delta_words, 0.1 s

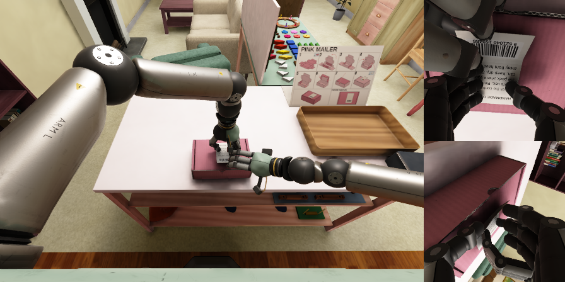R 84 581 358, -74 51 43, -60 -79 -11, 25, tips 0 -23 145, 23 19 146, 0 20 147, -23 19 146. L 50 596 431, 1 100 3, -100 1 -3, 29, tips 0 24 145, 23 -23 147, 0 -23 147, -23 -23 146. Base. Head 0 52. Camera 1486, 0 79 62, 100 0 0

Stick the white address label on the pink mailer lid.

R down 1 open 1t500499500i500500500m500501500r500500500 L down 9 near 1 tipaway 0 open 1t500500500i500500500m500500500r500500500 B500500500 E500500
